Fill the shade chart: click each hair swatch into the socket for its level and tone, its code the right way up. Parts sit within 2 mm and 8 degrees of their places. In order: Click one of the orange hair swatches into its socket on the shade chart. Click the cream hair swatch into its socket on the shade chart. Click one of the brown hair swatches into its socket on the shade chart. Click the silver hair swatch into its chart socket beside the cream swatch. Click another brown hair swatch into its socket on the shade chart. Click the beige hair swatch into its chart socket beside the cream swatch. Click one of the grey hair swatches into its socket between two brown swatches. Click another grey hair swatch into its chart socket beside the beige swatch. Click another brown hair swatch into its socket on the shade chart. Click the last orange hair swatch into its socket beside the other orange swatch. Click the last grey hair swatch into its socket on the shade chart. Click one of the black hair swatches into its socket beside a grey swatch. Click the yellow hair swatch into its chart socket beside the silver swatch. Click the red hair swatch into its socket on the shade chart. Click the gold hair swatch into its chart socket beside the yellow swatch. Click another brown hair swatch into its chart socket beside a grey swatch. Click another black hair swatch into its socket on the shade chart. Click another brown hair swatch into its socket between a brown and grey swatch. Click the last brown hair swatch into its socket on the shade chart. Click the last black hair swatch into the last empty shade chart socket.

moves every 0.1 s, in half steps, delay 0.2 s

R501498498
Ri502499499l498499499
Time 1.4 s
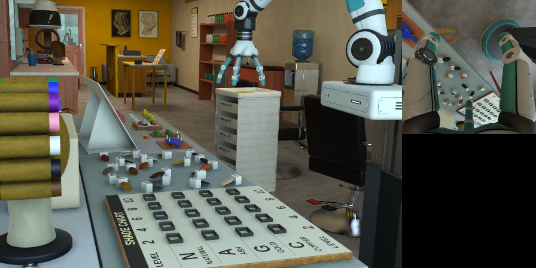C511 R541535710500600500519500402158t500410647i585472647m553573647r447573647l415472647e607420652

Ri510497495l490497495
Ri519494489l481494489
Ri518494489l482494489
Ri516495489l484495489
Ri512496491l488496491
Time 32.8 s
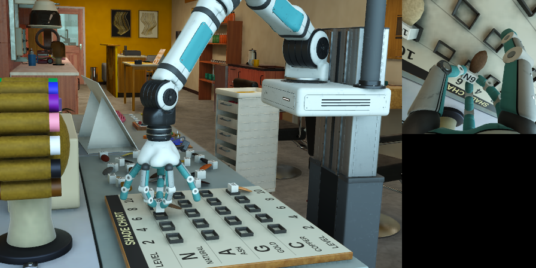C511 R479594534500600500499500400025t500479645i589471645m513517646r489515645l412471645e530459586

R510498497500506500500
hold
R503500502
hold
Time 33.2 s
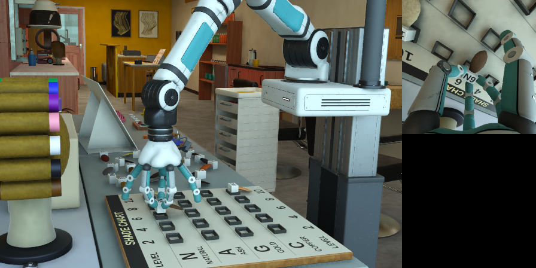C511 R480594533500600500496500400025t500479645i588471645m513517646r489515645l412471645e530459585

Rt500518490m488482488l499500500
hold
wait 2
R500502503500502500500
R500506503
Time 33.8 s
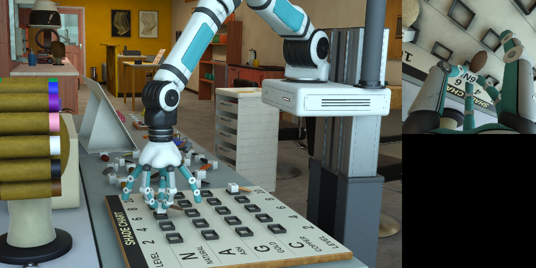C511 R480595533500600500496500400025t500479645i588471645m513517646r489515645l410471645e530459585

R503510502t501518489r507491494
R503512502
R502514501
R500516503
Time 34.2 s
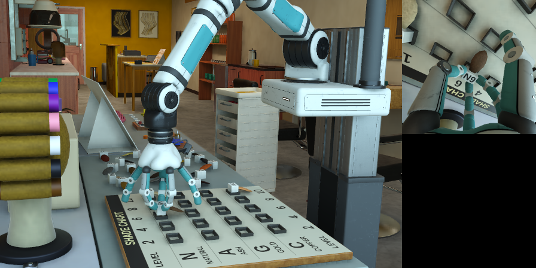C511 R480597533500600500495500400025t500479645i588471645m513517646r489516645l411471645e529461584

R500520503
R502526504t501521487m486479485r509488492
R502532504t500524484m485480485r512483487
R502532504t500527482m483478484r513481486
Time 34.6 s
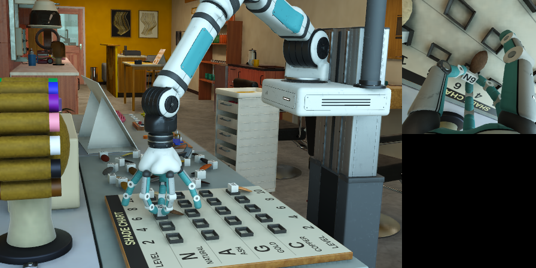C511 R480599533500600500495500400024t500479644i588471645m513517645r490515644l411471645e529463584

hold
R502522504
R504510505
R502502504
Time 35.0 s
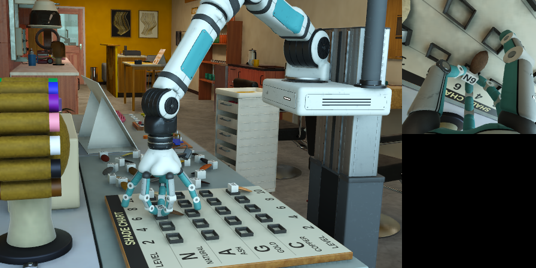C511 R480599533500600500495500400023t500480644i588471645m513517645r490514643l411471645e528463584

R502494504
R502492504
R503492502t500525484m484479485r512483487l501500500
Rt500522486m486481487r511485489
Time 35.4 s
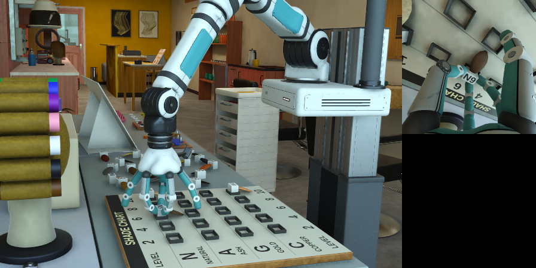C511 R480598533501600500495500400024t500480644i588471645m513517645r490514644l411471645e529462584

R503492502t500523486
Rt500526483m484479484r513482486
Rt500527482m483477483r514481485
Rt500521487m487482488r511485489
R502494504t500507497m495494497r504495497
R502496504t500499500m501500500r500501500
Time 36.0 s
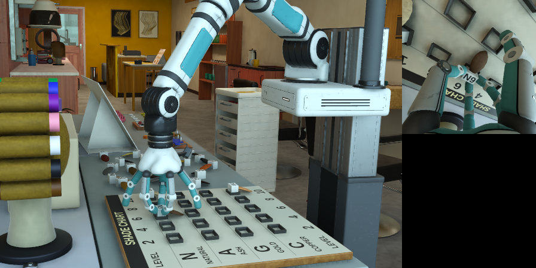C511 R480598533500600500495500400025t500479645i588471645m513518646r489515645l412471645e529461584

hold
R503496502t500499499m500500499r500500499
R502492501m500500499r500500499
R502486504t500497500i502499499m502502500r498502500l498500499
R500474510t500494501i509497495m504504500r496506500l491497495
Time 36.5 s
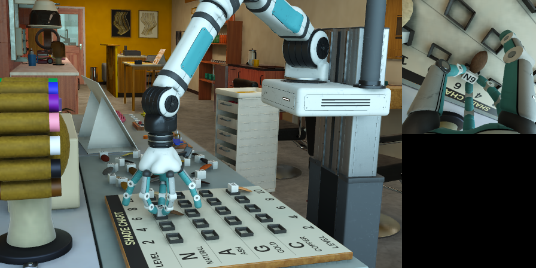C511 R480598533500600500495500400030t500477645i588471645m514520646r488517645l412471645e529461584

R498466522t500496501i512496494m502502500r497505501l488496494
R493464545500498500500t500495501i512496493m502504500r496506501l488496493
R489464567500496500500i511496493l488496492
R485472592500494500500t500497501i511497492r498503501l489496491
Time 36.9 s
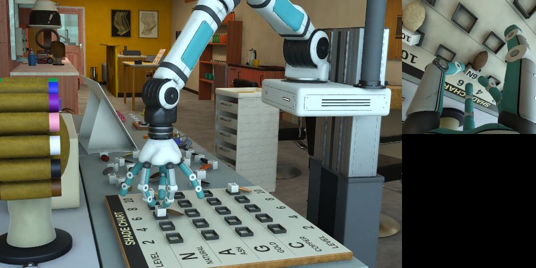C511 R479592538500600500496500400040t500472646i599468640m517523646r484522646l401468640e530456588

R481482609500494500500i510497492l491497492
R481490619500494500500l494498495
R480496621500494500500l496499497
R480498621502494501500i502499498
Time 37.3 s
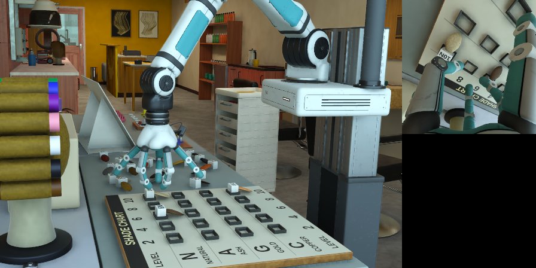C511 R475588559500600499500499400045t500469647i611464631m518525646r482525646l390464631e528447599

R478498620502494501500
R480498618502494501500r499500500
R481498619500492500500
R480498621500492500500
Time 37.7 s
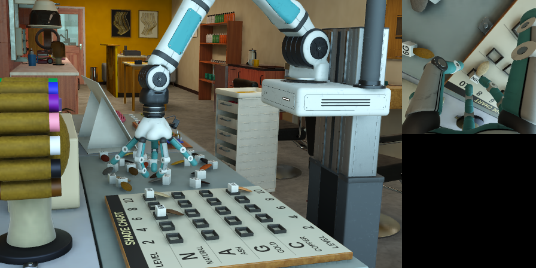C511 R470588588500600500505500400046t500469647i612463629m518525646r482525646l387463629e525443612

R480498621503494500500
R480498621503494500500
R478498620502494501500
R478498620500494500500
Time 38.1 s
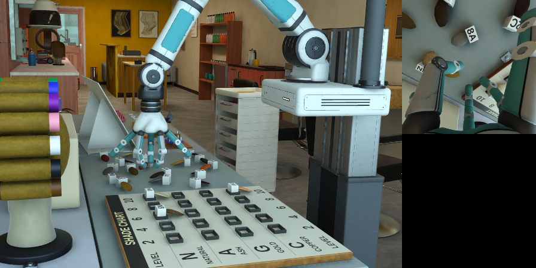C511 R466588610500600500510500401046t500469647i612463629m518525646r481525646l387463629e522441625

R480498621500494500500
R480498621502494501500
R480498621502494501500
R480500618502494501500
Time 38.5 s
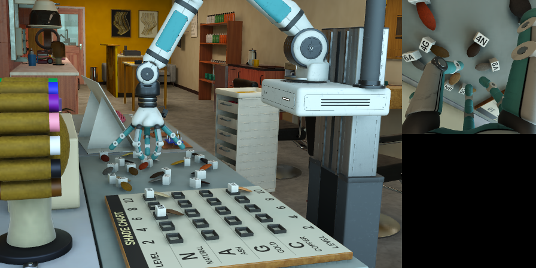C511 R461587636500600499515499401046t500469647i612463629m518525646r481525646l387463629e520442638

R480500618502494501500
R481498619503492500500
R480498618500494500500
R480506614500494500500
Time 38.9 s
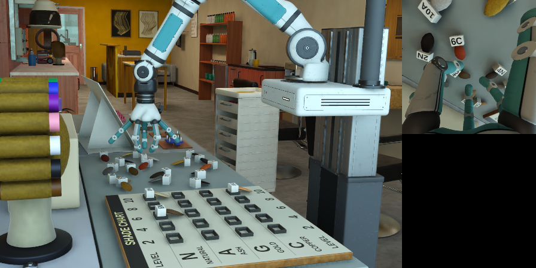C511 R455588665500600500521500402046t500469647i612463629m518525646r481525646l387463629e518444652

R482512608502494501500
R486520587
R490526565502496501500
R495526539
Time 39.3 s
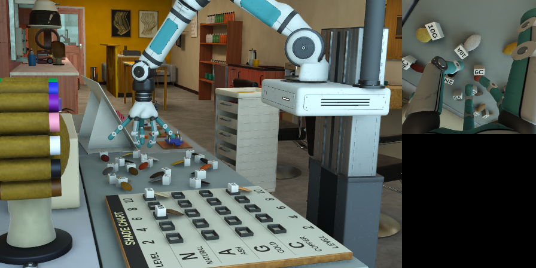C511 R451591686500600499524499403046t500469647i612463629m518525646r481525646l387463629e516451663

R498522519
R501514506
R503506500
hold
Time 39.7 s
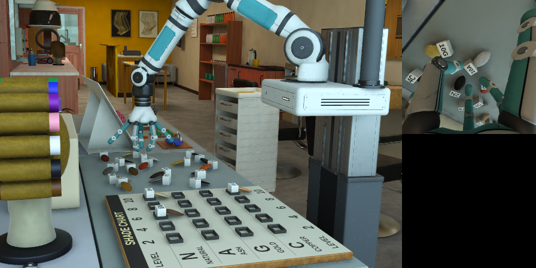C511 R451595690500600500525500403046t500469647i612463629m518525646r481525646l387463629e513455667

hold
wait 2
R501500498
R502500497
R502498497
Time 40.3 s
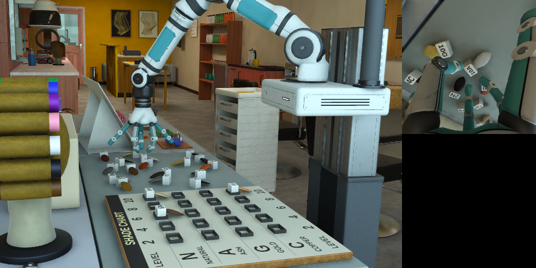C511 R451596689500600500525500403046t500469647i612463629m518525646r481525646l387463629e513456667

hold
hold
hold
R504506501500502500500
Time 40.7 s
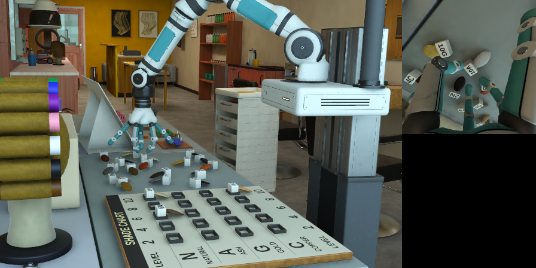C511 R451596689500600500525500403046t500469647i612463629m518525646r481525646l387463629e513455666

R506516502t500502500m500499500r501499500
R506522502t500505500m498496500r503496500
R504524501t500508500m496494500r505494500
R503518500t500505500m494492500r503496500
R503510500t500505500m497497500r503496500
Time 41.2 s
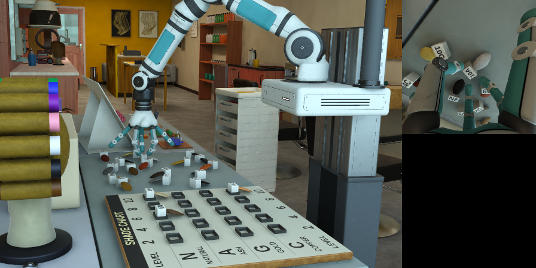C511 R451600689500600500524500403041t500472647i612463629m517523646r483523647l387463629e512458667

Rt500504500r503496500
R503502500t500510495i498501502m496494496r505493496l501500501
Rt500519489i494502505m490486491r510486491l504501504
R503500500t500525483m487481487r513482486l507502506
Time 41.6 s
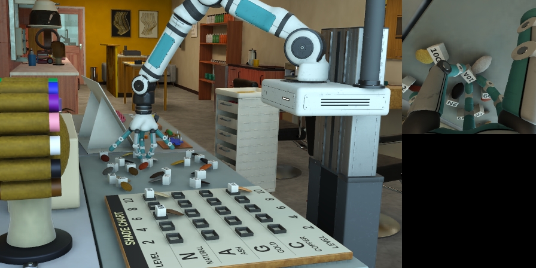C511 R452602689500600500524500403031t500477647i612463629m514520647r486519647l387463629e511459667

R503492500t500521487i494502505m489484490r511485489l507502506
R501484498t500516490i494502505m492487492r509488492l506502505
R502466494t500517490i494502505m491486492r509486492l506502505
R505452486t500519489i494502504m490485491r510485491l506502505
